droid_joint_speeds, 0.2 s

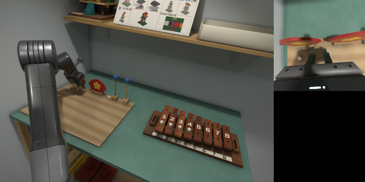R joints -45 49 60 -24 53 57, 649 405 61, 46 -1 -89, -1 -100 0, 26. Torso joints 264. Base. Camera -81 -255 606, 80 30 -51, 40 -91 9

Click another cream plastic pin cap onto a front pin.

[-0.12, 0.21, -0.28, -0.05, 0.09, 0.12, 0.76, 0.000, 0.000, 0.000, 0.00]
